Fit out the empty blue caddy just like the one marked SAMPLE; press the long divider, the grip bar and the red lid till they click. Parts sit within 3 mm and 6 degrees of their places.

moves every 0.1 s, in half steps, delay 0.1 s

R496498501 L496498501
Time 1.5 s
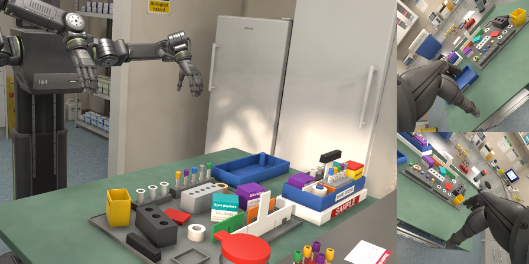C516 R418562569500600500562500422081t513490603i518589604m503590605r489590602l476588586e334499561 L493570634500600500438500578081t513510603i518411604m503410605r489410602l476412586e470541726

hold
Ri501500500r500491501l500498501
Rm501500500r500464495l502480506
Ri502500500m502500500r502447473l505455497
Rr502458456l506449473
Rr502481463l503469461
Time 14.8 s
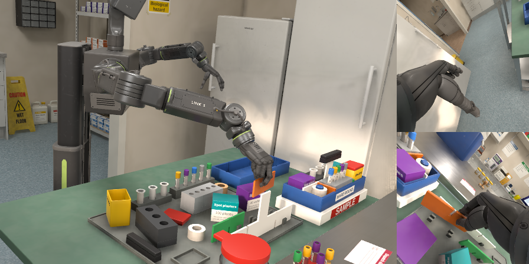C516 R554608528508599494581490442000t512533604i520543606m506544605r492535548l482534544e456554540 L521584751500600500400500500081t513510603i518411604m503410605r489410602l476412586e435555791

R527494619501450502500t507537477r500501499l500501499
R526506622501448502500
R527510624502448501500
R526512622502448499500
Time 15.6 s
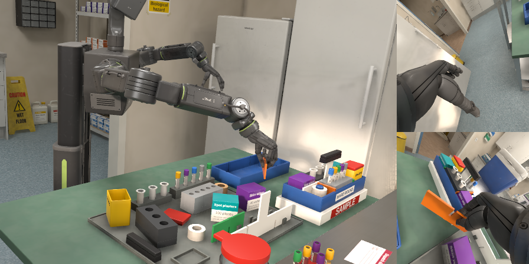C516 R562610562509600498599491489000t513533604i520543606m506544605r492536547l482535543e463553544 L521584751500600500400500500081t513510603i518411604m503410605r489410602l476412586e435556791

R528512621502448499500
R528512621502448499500
R528512621502448501500
R527514624501448502500
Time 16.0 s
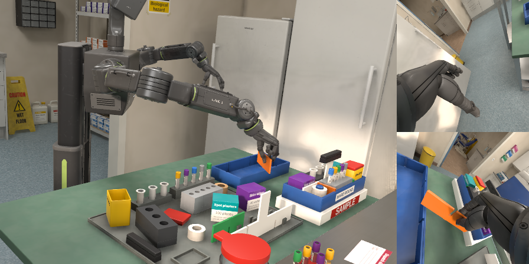C516 R567612581509600501598491516000t513533604i520543606m506544605r492536547l482535543e471553549 L521584751500600500400500500081t513510603i518411604m503410605r489410602l476412586e435556791

R526514622500448500500
R526512622500448500500
R525512620502448499500
R527512617502450499500e558532568
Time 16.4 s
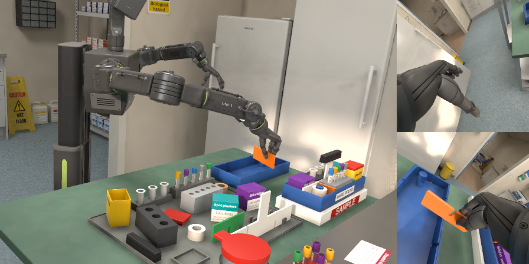C516 R571615600507600503590492543000t513533604i520543606m506544605r492536547l482535543e480556557 L521584751500600500400500500081t513510603i518411604m503410605r489410602l476412586e435556791

R524512608502454499500e554530569
R520510596500460500500
R517508578499466498500
R512506561499474498500
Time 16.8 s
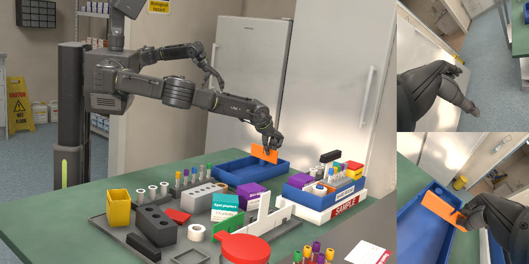C516 R575617616506600505577492563000t513533604i520543606m506544605r492536547l482535543e488560567 L521584752500600500400500500081t513510603i518411604m503410605r489410602l476412586e435556791

R508502539
R502500520502490499500
hold
hold
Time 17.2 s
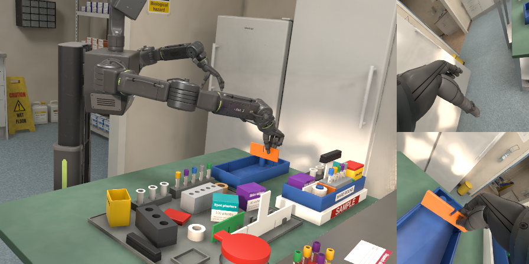C516 R577617623506600506571492570000t513533604i520543606m506544605r492536547l482535543e492563573 L521584752500600500400500500081t513510603i518411604m503410605r489410602l476412586e435556791

R498500499500500500500
hold
hold
R499502498503502503500
R500506500509504508500
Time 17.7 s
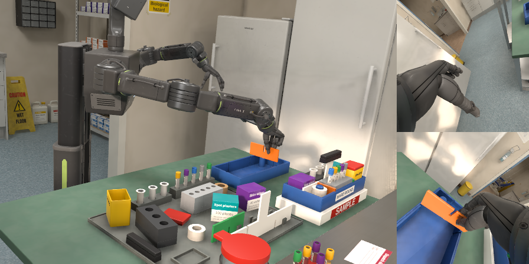C516 R577618623506600506571492570000t513533604i520543606m506544605r492536547l482535543e492563573 L521584752500600500400500500081t513510603i518411604m503410605r489410602l476412586e435556791

R502512499512506513500
R502514499514506512500
R503510497513504509500
R501510496512502505500
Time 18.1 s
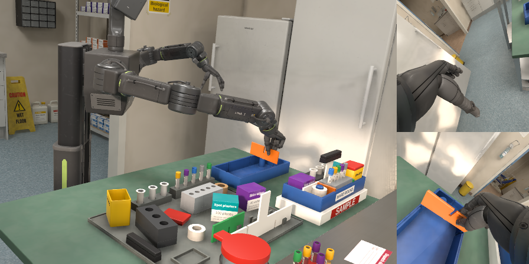C516 R577620623500599512573492568000t513533604i520543606m506544605r492536547l482535543e493566575 L521584752500600500400500500081t513510603i518411604m503410605r489410602l476412586e435556791

R498504494509502502500
R494502493504502501500
R491500492502504501500
R491500492501506502500
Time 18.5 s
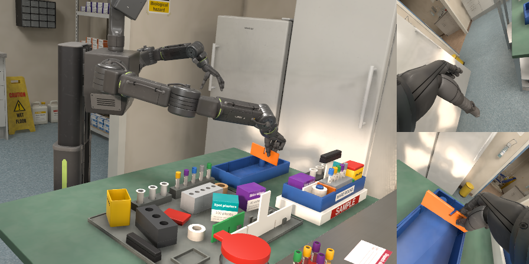C516 R577620623499599516574490567000t513533604i520543606m506544605r492536547l482535543e493568575 L521584752500600500400500500081t513510603i518411604m503410605r489410602l476412586e435556791

R498502499495500506500t508537476m498484491
R503504503492496509500
R503506503493496504500
R498504501499498496500
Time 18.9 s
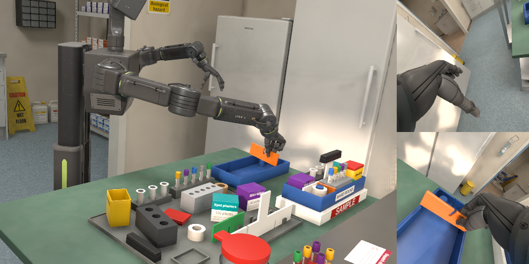C516 R577621623496599514574494567000t513533604i520543606m506545605r492536547l482535543e493567576 L521584752500600500400500500081t513510603i518411604m503410605r489410602l476412586e435556791

R495502497502500491500
hold
hold
hold
